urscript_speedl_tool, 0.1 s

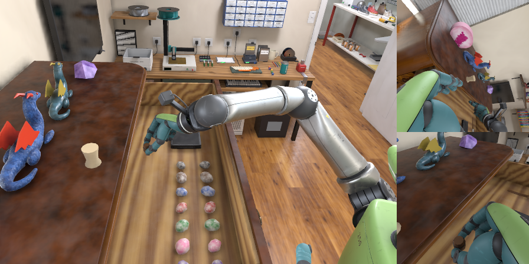R -114 467 597, -55 81 -21, -35 0 94, 8, tips 15 30 124, 16 60 125, 7 45 63, -10 42 56, -22 41 51. L 74 303 174, -10 -13 99, 92 -39 4, 96, tips 15 12 123, 21 -106 124, 4 -106 125, -13 -107 122, -28 -104 102. Camera 635, 2 57 82, 100 -4 0

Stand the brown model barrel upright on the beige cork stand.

speedl(in_tool([0.101, -0.017, -0.047, 0.06, 0.02, -0.13]), a=5) # right
rq_move(255) # right
set_thumb([0.000, 0.000, 0.000]) # right
set_index([0.000, 0.000, 0.000]) # right
set_middle([0.000, 0.000, 0.000]) # right
set_ring([0.000, 0.000, 0.000]) # right
set_little([0.000, 0.000, 0.000]) # right
speedl(in_tool([0.000, 0.000, 0.000, 0.00, 0.00, 0.00]), a=5) # left
rq_move(0) # left
set_thumb([0.000, 0.000, 0.000]) # left
set_index([0.000, 0.000, 0.000]) # left
set_middle([0.000, 0.000, 0.000]) # left
set_ring([0.000, 0.000, 0.000]) # left
set_little([0.000, 0.000, 0.000]) # left
